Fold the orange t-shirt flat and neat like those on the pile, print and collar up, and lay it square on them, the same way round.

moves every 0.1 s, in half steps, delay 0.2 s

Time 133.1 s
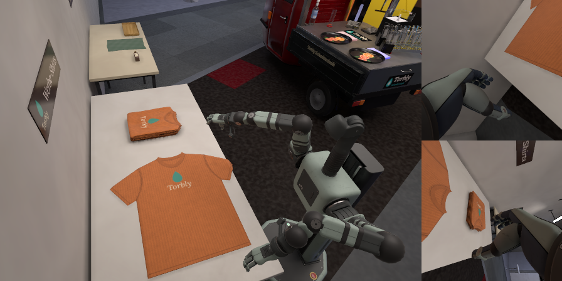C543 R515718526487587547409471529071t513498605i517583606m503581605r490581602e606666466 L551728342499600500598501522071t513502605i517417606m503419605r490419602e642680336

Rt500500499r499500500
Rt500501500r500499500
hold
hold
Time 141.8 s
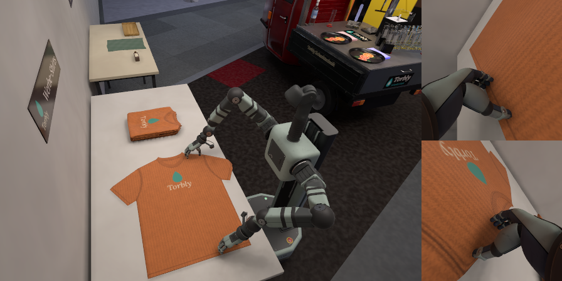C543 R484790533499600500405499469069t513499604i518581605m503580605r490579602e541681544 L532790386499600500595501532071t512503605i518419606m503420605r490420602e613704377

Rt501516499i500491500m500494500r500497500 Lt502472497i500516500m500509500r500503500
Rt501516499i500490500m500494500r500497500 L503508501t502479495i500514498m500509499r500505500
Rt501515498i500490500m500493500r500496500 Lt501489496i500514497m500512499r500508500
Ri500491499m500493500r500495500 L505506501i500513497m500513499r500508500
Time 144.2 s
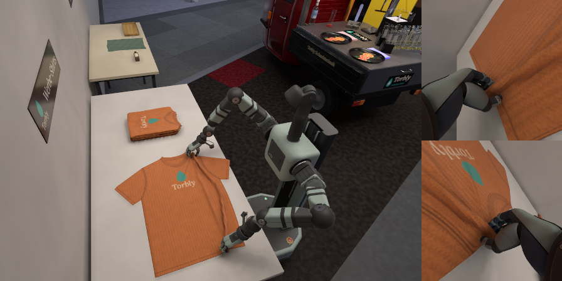C543 R484790533499600500405499469030t513519604i518561604m504562604r490564602e541681544 L533790386499600500595501532027t513479604i517440605m504438605r490436602e613704377

Lt500508500i500494500
Rt500500501i500500501m500500501r500498500 Lt500499501i500500501m500500501r500502500
R503508501t500505500i500498500r500495500 Lt500492500i500503500m500501500r500505500
Rt501512498i500494499m500498499r500495500 Lt501481497i500509499m500504499
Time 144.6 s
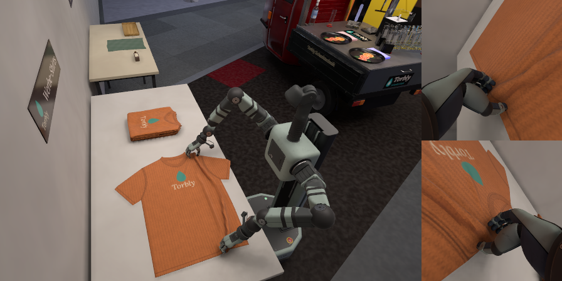C543 R484789534499600500405499469041t513512605i518566605m504565605r490566602e541681544 L533790386499600500595501532045t512491604i517433605m504434605r490434602e613704377

R504508502t501519496i500491498m500496499r500496500 Lt502472493i500515497m500507498
R504506502t501520495i500489498m500495499r500497500 Lt503470491i500517496m500509498r500503500
Rt501516495i500490498m500494499r500497500 Lt502481494m500508499r500504500
Rt500507499i500494500m500496500r500496500 L504504502t500496500i500505500r500506500
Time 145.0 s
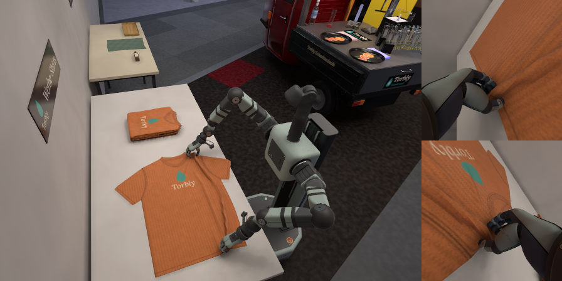C543 R484790533499600500405499469028t513522603i518562605m504563604r490561602e541681544 L532790386499600500595501532023t513475602i517441604m504438604r490439602e613704377

Rt500499501i500498500r500496500 Lt499504503i500502501m500502501r500506500
R504506502t499494503i500500501r500496500 Lt499506503i500501501r500505500
Rt499494503m500499501r500496500 L503506501t499506502m500501501r500505500
Rt499494502i500501501m500500501 Lt499505502i500499501m500501501
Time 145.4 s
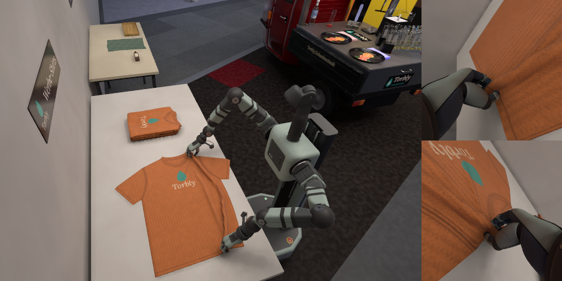C543 R484790533499600500405499469008t514535601i518554604m504557604r490557602e541681544 L532790386499600500595500532005t514464600i517448604m504445603r490444602e613704377

Rm500500501r500498500 Lt499505502r500503500
Rt500497501m500500501r500498500 Li500498501
Rt500496501i500502501r500501500 L505508501t500505501i500496501m500498501r499499500
R504508502t500494501i500504501m500502501r500504500 Lt500507501i500494501m500496501r499494500
Rt500493501i500505501m500503501r500507500 Lt500509501i500493501m500495501r500492500
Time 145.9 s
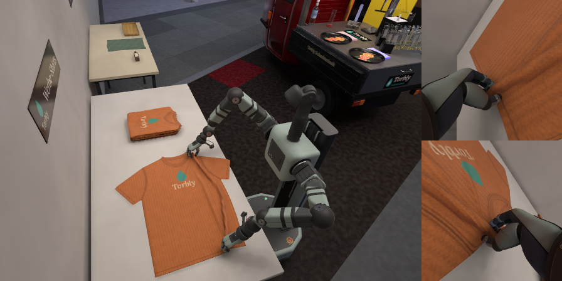C543 R484790533499600500405499469014t513528603i518554604m504556604r490552602e541681544 L532790386499600500595501532010t513470603i517449604m504446604r490450602e613704377

Rt500493501 L503506501t500509501i500493501r500493500
R504508502t500493501i500505501m500503501 Lt500508501i500493501m500496501
Ri500505501 Lt500507501i500494501m500496501
R504506502t500495501m499503501 Li501495501
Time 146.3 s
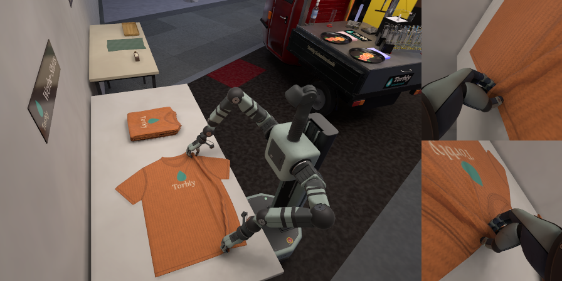C543 R484789533499600500405499469021t513523604i518556605m504557605r490558602e541681544 L533790386499600500595501532020t513477604i517445605m504443605r489443602e613704377

Rt500499501i500501501m500500501r500498500 Lt500500501i500499501m500500501r500502500
Rt500505499i500498500r500495500 Lt500496500i500501500r500504500
Rt501510498i500495499m500498500r500494500 Lt501487498i500505499m500503500r500505500
Rt501513497i500493498m500497499r500495500 L505506501t502479494i500510497m500506498r500504500
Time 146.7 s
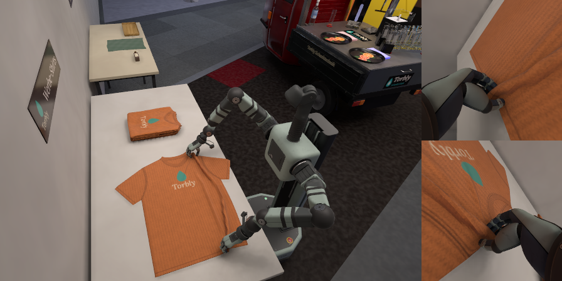C543 R484789533499600500405499469026t512519605i518558605m503558605r490559602e541681544 L532790386499600500595501532027t513481604i518442605m504441605r489441602e613704377

Rt501511497m500497499 Lt502479493i500511497m500506498r500503500
Rt501514496i500492498m500496499r500498500 Lt501485494i500509497m500505498r500503500
Rt501514495i500491498m500495499 Lt501489495i500508498m500505499r500503500
Rt502516492i499489496m500494498r500498500 L503504501t501488494i499509497m500505499
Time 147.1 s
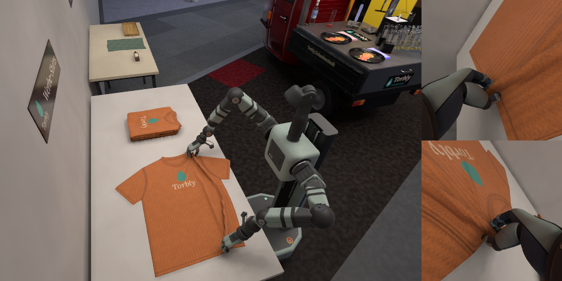C543 R484790533499600500405499469010t513531602i518553604m503555604r490553602e541681544 L532790386500600500595500532004t514464601i518449603m504447604r489447602e613704377

R504506502t501513494m500495499r500497500 Lt501488495r500502500
Rt501509496i499491497 Lt500489496i499509498r500502500
R502506503t501506498i500493498m500497500r500498500 L503506501t500492497i500508498m500503500r500502500
Rt500504499i500494499m500498500r500498500 Lt500494498i500507499r500502500
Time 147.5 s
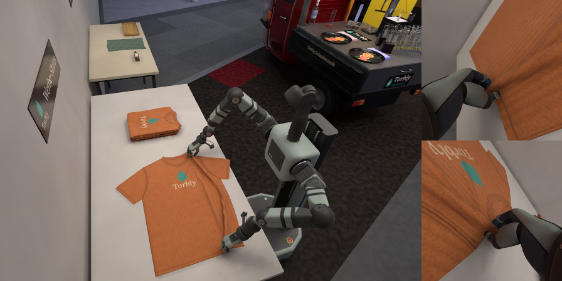C543 R484790533499600500405499469000t514538600i517550604m503551603r490550602e541681544 L532790386500600500595500532002t514463601i517450603m504449603r489450602e613704377

R502508503t501506498i500493498m500497499 Lt500492497i500507498m500504500r500502500
Rt501508497i500492498m500497499 Lt500491497i500508498r500502500
Rt501511495i500491497m500496499r500499500 Lt501487495i500510497m500505499
Rt502518491i500486495m501494498 Lt502481491i500514495m500506498r500502500
R505506504t502519490i499486494m501493498 Lt502479489i499515494m500507497
Rt502520490r500499500 L504506502t502478489m501507497r500502500
R504508502i499485493m500493497 Li499516494m501507497
Rt503520489i500485494m500493497r500499500 Lt502478488
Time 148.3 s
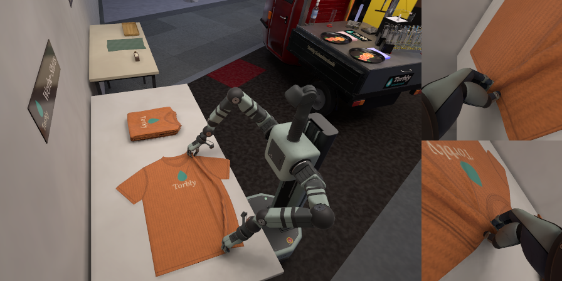C543 R484790533499600500405499469000t514537601i518549604m504550604r490547602e541681544 L532790386499600500595501532001t515464602i518451605m503451604r489453602e613704377

R504506502i500484494r500499500 Lt502478488i500517493m500508497r500501500
Lt501477488
Rt502521489r500499500 Lr500501500
R504508502m500492497 Lm500509496r500502500
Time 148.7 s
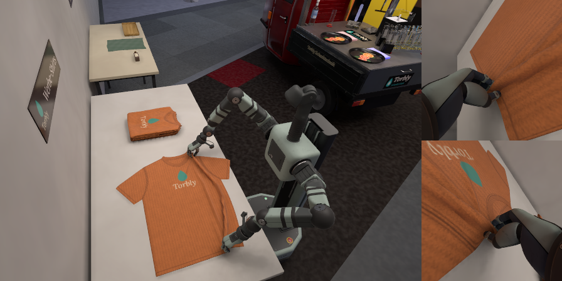C543 R484790533499600500405499469000t514537602i517549605m504550604r490546603e541681544 L532790386499600500595501532001t516464602i520451605m504451605r489455602e613704377

Ri499484493r500499500
hold
Ri500483493r500499500
hold
hold
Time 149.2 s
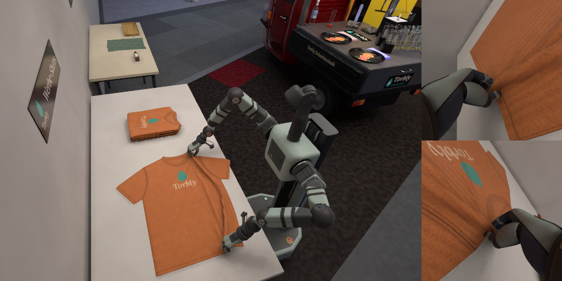C543 R484790533499600500405499469000t513537602i515549605m503549604r490546603e541681544 L532790386499600500595501532000t516464602i521451605m503451605r489456603e613704377

Rm501492497
Rt503522488r500499499
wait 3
R505502501 L505500501499502498500
R506496503500500496500 L505492501
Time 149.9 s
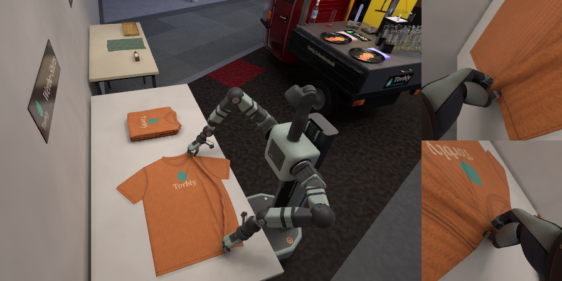C543 R484789534499600500405499469000t514537602i518549605m503549605r490544602e541681544 L532790386499600500595501532000t516464602i521451605m503451605r489456603e613704377

R505488504 L505482501501500497500
R504476502 L505472501
R504464502 L503464501t501476487i495517493
R502458503 L503458501
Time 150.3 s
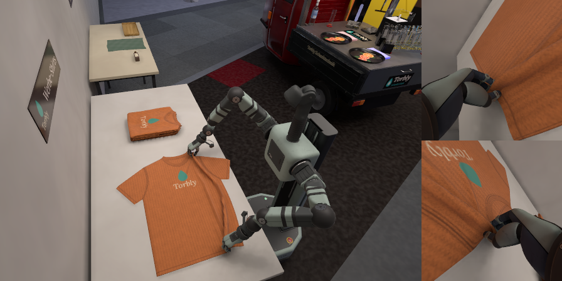C543 R484788534501600500405501469000t514537602i518549605m503549605r490544602e542680545 L533788386501600500595499531000t516464602i522451605m503451605r489456603e614703377

R501452502 L502452499
R499448503 L503448501
R499444503m500492496 L503444501
R501442502 L501440502
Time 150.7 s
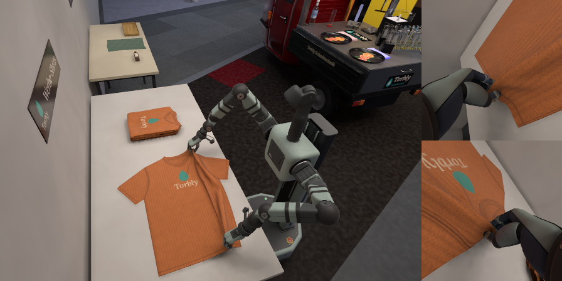C543 R484779534501600500405501469000t514537602i518549605m503549605r490544602e547675545 L533779386501600500595499531000t516464603i520451605m503452605r489456603e617700378

R501440502 L500438500
R501442502t502522488 L502440499
R499446503i499482492r500499500 L503446501i496518492
R499452503 L503452501
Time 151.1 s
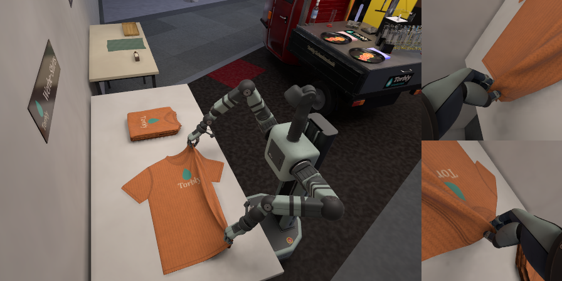C543 R484767534501600500405501469000t514537602i518549605m503548604r490544602e555669545 L533767385501600500595499531000t516464603i520451606m503452605r489456603e620695380

R501470502 L501470502
Rt504522488
hold
hold
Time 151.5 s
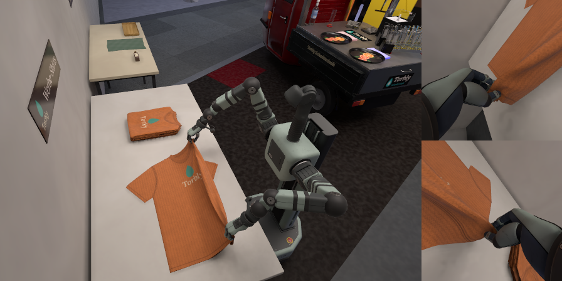C543 R484759534501600500405501469000t512537602i514549605m502548604r490543602e561666545 L533759385501600500595499531000t516464603i521451605m503452605r489456603e622691382

hold
hold
L503498501
hold
